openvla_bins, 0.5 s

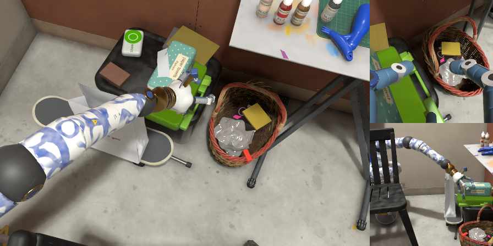R 45 -88 986, 60 -15 79, 23 97 0, 86, tips 0 -36 146, 31 18 147, -71 41 147. Camera 1241, 6 -42 -91

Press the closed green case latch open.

128 131 134 128 128 128 155 128 128 128 128 128 128 128 128 128
